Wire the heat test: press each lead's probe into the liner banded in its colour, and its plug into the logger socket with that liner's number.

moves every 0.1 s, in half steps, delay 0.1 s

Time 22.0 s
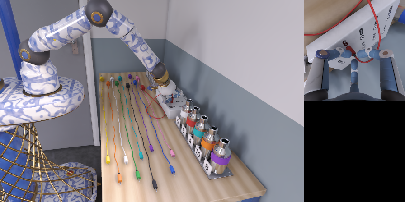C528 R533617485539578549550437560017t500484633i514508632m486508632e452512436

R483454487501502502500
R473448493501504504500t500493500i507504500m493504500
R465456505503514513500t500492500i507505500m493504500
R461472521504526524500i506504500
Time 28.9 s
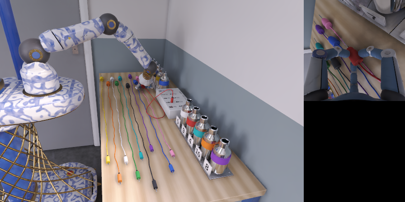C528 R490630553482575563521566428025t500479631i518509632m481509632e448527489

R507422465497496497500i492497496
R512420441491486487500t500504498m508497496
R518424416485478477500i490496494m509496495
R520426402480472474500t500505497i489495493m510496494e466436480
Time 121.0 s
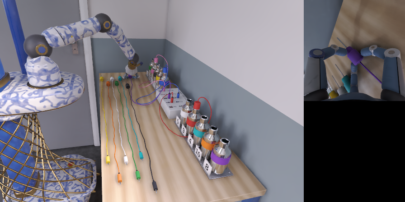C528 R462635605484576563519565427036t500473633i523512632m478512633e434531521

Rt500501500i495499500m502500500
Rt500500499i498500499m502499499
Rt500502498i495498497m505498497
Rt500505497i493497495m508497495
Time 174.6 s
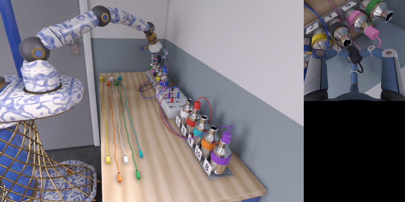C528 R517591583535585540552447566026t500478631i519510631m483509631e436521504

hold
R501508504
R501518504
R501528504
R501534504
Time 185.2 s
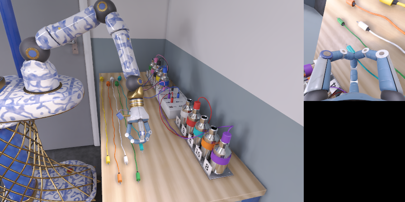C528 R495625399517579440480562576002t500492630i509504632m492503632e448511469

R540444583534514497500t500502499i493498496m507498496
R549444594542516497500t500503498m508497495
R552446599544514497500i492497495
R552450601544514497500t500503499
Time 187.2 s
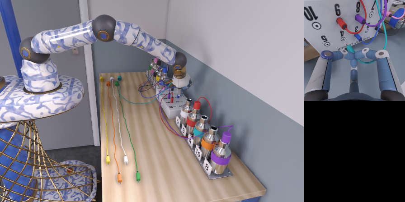C528 R546607488525579556525439575001t500493631i509504632m492503632e457527438

Ri494498496m506498496
hold
hold
R501502498
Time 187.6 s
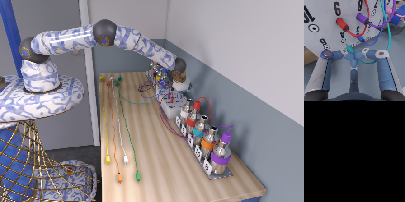C528 R547610488527577558526436572001t500493631i509504632m492503633e457530437

R501506498501500502500
R498508499
R498508499
R501508498502500501500
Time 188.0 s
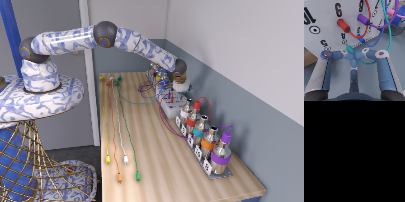C528 R547611488526577559526436572001t500493631i509504632m492503633e458531437

R501508498501500502500
R500510500
R500508500
R500508500
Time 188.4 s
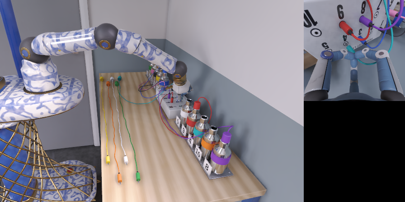C528 R547613488525576559527436572001t500493631i509504632m492503633e458533437

R498508499
R498510499
R500510500
R500510500i493497496m507497496
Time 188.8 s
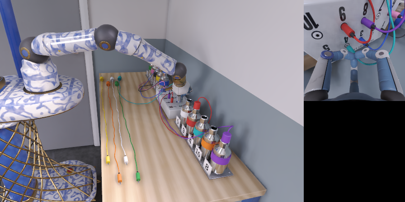C528 R547615488525576560527435572001t500493631i509504632m492504633e458534436

R500506500i492497495m508497495
Rt500503499m508496495
hold
hold
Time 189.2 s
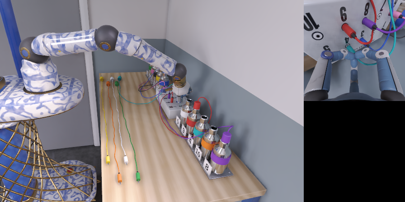C528 R547615488525576560527435571001t500493631i509504633m492504633e458534436

R500512500m509496494
R500522500i491496494
R499528502
R499528502
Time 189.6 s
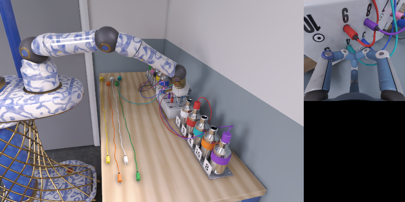C528 R547617488525576560527435571001t500494630i509505633m492505633e459535436

R499524502
R499520502
R499506502
R499494502
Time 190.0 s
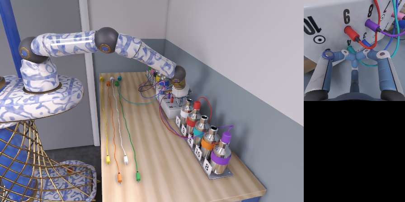C528 R547618488525576560527435571002t500495629i509507632m492506632e459536436

R499492502
hold
Rt500501500i494497496m507497496
Rt500502499i493497495m507497495
Rt500501499i494497495
R500498500t500499500i496499497m504499497
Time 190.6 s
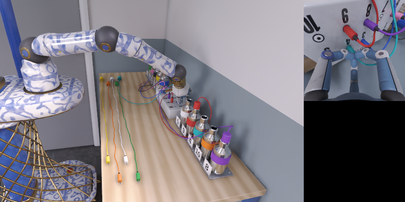C528 R547617488525577559527436572001t500493631i509504633m492504633e459535436

R500496500t500495501i501502499m498502499
Rt500492501i504504499m495504499
R499494498t500497501i501502500m498502500
R496480491t500494501i506504501m494504501
R493464481t500491500i508505500m492505500
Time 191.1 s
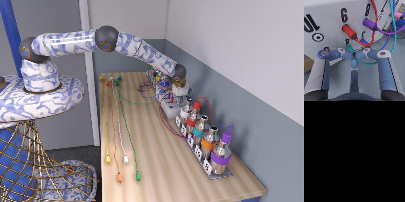C528 R547616488525576559527436572010t500487632i511506632m489506632e458534436

R485452469t500491500
R481450456495498503500i505503500m495503500
R470462434485492510500
R458480416475488516500
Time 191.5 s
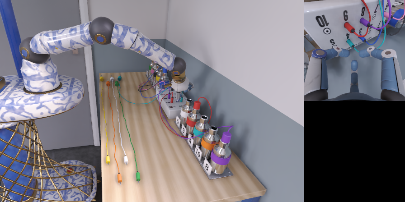C528 R544606481524577558527437573026t500478632i518511632m482510632e455526432

R450490400468484518500
R448496393466482518500
R446498392464482517500
R446500392465482515500
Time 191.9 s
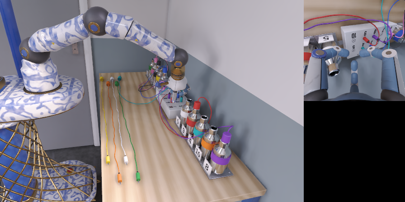C528 R533604460509590542525457587028t500478632i519511632m481511633e451519431

R446502392465480513500
R444504392465478513500
R444506392466478510500
R444508392465480507500e480468505
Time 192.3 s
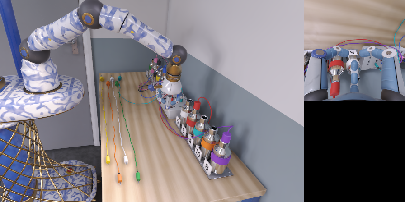C528 R521604436496598518514482597028t500478632i519511632m481511633e448513430

R444510392464480503500
R444514394463478500500
R444516394463478498500
R444516394464480496500
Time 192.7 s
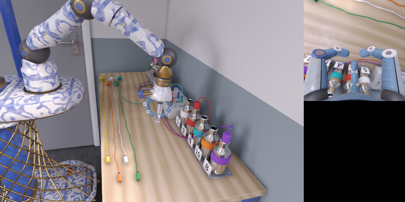C528 R508607411493599492499508600028t500478632i519511632m481511633e443505430

R442518393462480494500
R445522396461480492500
R455538411461482490500
R468554433462484488500
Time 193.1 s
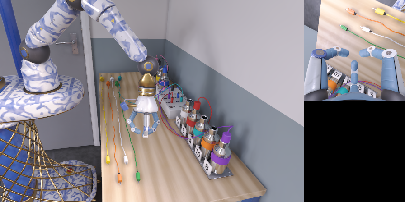C528 R496611387500594465486535593028t500478632i519511632m481511633e438499431

R482568458466486489500
R494572478472488490500
R499558489477492492500
R502536494485496494500
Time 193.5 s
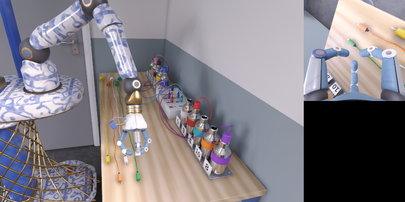C528 R491624376512582444481557580028t500478632i519511632m481511633e449509446

R503518497
R502506499496498499500
hold
hold
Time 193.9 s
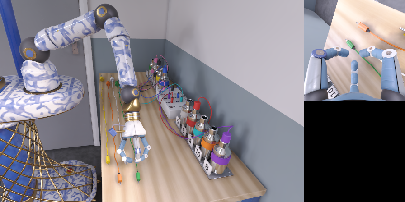C528 R492629375516578439481563576028t500478632i519511632m481511633e454518457

R505506489500508500500
R511514476500514500500
R509518473500510500500
R506520479500506500500
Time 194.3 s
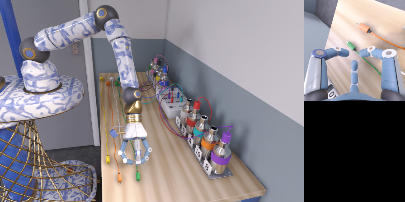C528 R493630373512578438485563576028t500478632i519511632m481511633e455519453

R503522482
R502522484t500504500i498499500m502499500
R502514492t500506500i496497500m504497500
Rm504498500
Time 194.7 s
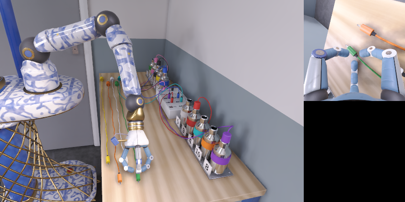C528 R494635368510578438487563577027t500478632i519511632m482510633e456524448

R500504500t500504500i496498500m505498500
R501504498t500503500i495498500m505498500
R500504500t500503500m505499500
R500504500t500504500i496499500m505499500
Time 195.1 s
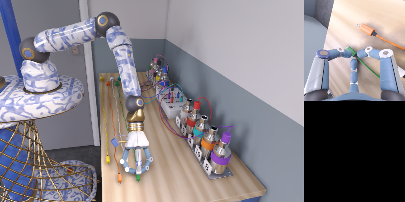C528 R494636368511578438487563577015t500484632i514507632m486507632e457524448

Rt500504500i495499500m505499500
Rt500499500i496499500m504498500
Ri500501500m502499500
Rt500502499i497499498m502499498
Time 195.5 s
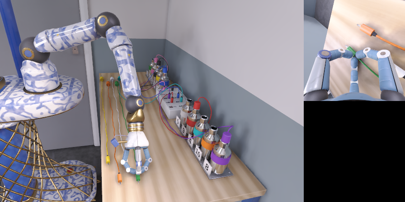C528 R494636368511578438487563577009t500487633i511506633m491505633e457524448

Rt500505498i496499497m503499497
Rt500504498m503499497
R500500500i496498497m504498497
R500492500i495498497
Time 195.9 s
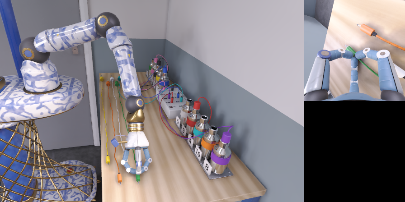C528 R494636368511578438487563577007t500488631i510505632m491505632e457524448

R499480502t500502500i494497496m506497496
R498464508
R498450514t500504499i494497496m507497496
R502440530502502499500t500504498i493497496m507497495
